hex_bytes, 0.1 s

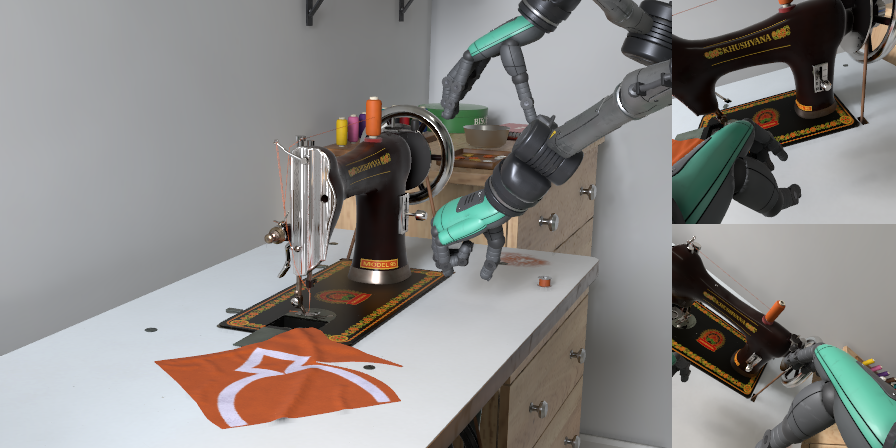R 212 156 1467, 0 100 0, -91 0 42, 96, tips 15 -12 123, 21 106 124, 4 106 125, -13 107 122, -28 104 102. L 173 345 1340, 12 91 39, 95 1 -31, 20, tips 15 -22 124, 15 -71 126, 6 -43 74, -10 -40 66, -21 -39 60. Camera 399, 0 21 98, 100 -1 0

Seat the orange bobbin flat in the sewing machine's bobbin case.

8008008008008008000008008008008008008008008008008008008008008008008F888F87280780B805CA6800800800800800800800800800800800800800800800
